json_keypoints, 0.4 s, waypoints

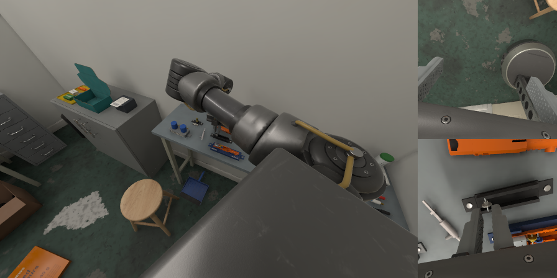R 510 -459 904, 0 0 -100, -93 -38 0, 13. L 373 522 1172, 0 0 -100, 0 -100 0, 110. Base. Head -41 49. Camera 109 -51 1485, 50 -43 -75, -65 -76 0
{"right": {"points": [510.0, -458.6, 1023.6, 524.9, -452.4, 903.5, 494.4, -464.9, 903.6]}, "left": {"points": [372.6, 522.4, 1291.9, 372.6, 457.4, 1171.9, 372.6, 587.4, 1171.9]}, "base": [0.0, 0.0, 0.000], "head": [-0.712, 0.855]}

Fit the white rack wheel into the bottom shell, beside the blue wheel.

{"right": {"points": [506.4, -459.5, 1023.6, 512.9, -444.6, 903.5, 499.5, -474.8, 903.6]}, "left": {"points": [372.4, 522.7, 1291.6, 372.4, 457.7, 1171.6, 372.5, 587.7, 1171.6]}, "base": [-0.2, 0.0, 0.000], "head": [-0.710, 0.855]}
